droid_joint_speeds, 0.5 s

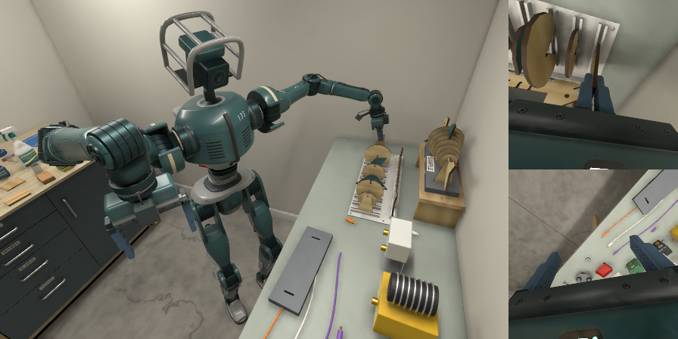R joints 142 45 -126 76 -58 103 -150, 474 -338 433, 0 0 -100, 12 99 0, 110. L joints 90 108 -105 70 98 -61 -11, 229 756 111, 22 13 -97, -49 87 0, 5. Torso joints 475. Base. Camera 879 -341 811, -71 40 -58, 55 82 -12

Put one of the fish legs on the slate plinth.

[0.00, 0.00, 0.00, 0.00, 0.00, 0.00, 0.00, 0.00, -0.10, 0.12, 0.79, 0.48, -0.27, -0.66, 0.42, 1.00, -0.001, 0.000, 0.000, 0.000]
